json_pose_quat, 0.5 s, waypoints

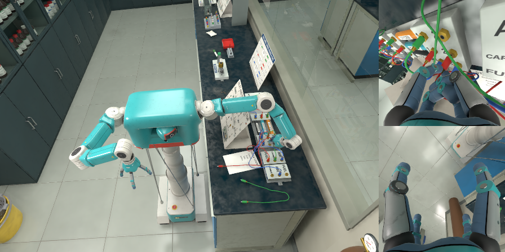R 401 -120 1176, 0 0 -100, 0 100 0, 126, tips 0 -73 123, 72 0 123, 0 72 123, -72 0 123. L 67 678 934, -64 -30 -71, 64 30 -71, 0, tips 0 -18 96, 7 0 124, 0 17 68, -8 0 124. Base. Camera 1050 222 2226, -67 -5 -74, 3 100 -8
{"right": {"position": [0.401, -0.120, 1.176], "rotation": [0.001, 0.000, -1.000, 0.000], "gripper": 0.126, "thumb": [0.000, -0.073, 0.123], "index": [0.072, 0.000, 0.123], "middle": [0.000, 0.072, 0.123], "ring": [-0.072, 0.000, 0.123]}, "left": {"position": [0.067, 0.678, 0.934], "rotation": [0.205, -0.493, -0.781, 0.324], "gripper": 0.000, "thumb": [0.000, -0.018, 0.096], "index": [0.007, 0.000, 0.124], "middle": [0.000, 0.017, 0.068], "ring": [-0.008, 0.000, 0.124]}, "base": [0.000, 0.000, 0.000]}

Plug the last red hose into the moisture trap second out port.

{"left": {"position": [0.068, 0.678, 0.927], "rotation": [0.205, -0.494, -0.781, 0.323], "thumb": [0.000, -0.023, 0.085], "index": [0.006, 0.000, 0.123], "middle": [0.000, 0.018, 0.079], "ring": [-0.004, 0.000, 0.121]}}
